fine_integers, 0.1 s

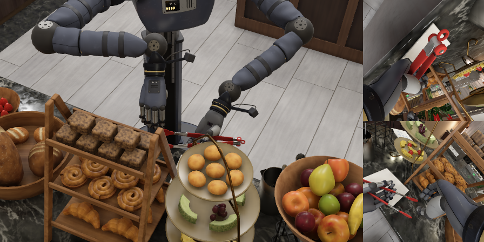R 534 -183 226, 1 4 -100, 94 -35 0, 26, tips 15 26 124, 21 67 125, 4 68 125, -13 68 122, -28 70 109. L 609 -81 146, 68 -71 20, -7 20 98, 0, tips 15 -43 122, 21 -53 125, 4 -53 125, -12 -67 122, -28 -58 109. Camera 1524 -438 1249, -67 22 -71, 30 95 1
53406,-18300,22574,-25593,-17804,-512,2610,1488,2640,12412,2093,6748,12528,404,6753,12533,-1259,6811,12158,-2756,7001,10923,60859,-8085,14555,12736,5713,5643,0,1497,-4295,12197,2130,-5316,12479,433,-5345,12460,-1240,-6691,12170,-2820,-5812,10879

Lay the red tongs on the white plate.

54757,-16276,21346,-26084,-17056,-665,2606,1511,2674,12419,2090,6751,12505,402,6819,12510,-1262,6836,12160,-2746,7009,10918,62910,-8670,14546,12820,5767,5617,0,1646,-5404,11794,2065,-4562,12188,432,-5048,12312,-1240,-6442,12071,-2712,-5847,10940
